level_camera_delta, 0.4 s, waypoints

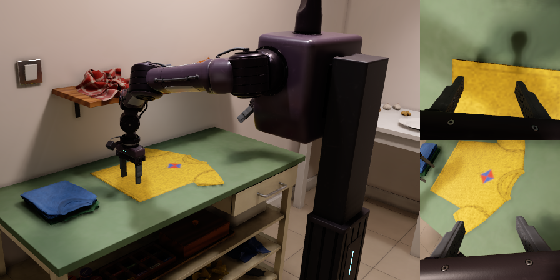R 153 503 1729, -70 69 -18, 14 38 92, 74. L -259 642 1402, 0 100 -1, -73 0 68, 74. Base. Camera 1492, 1 33 94, 100 -4 0

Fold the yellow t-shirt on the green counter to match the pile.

R417582414511450483500 L499500500 B500500500
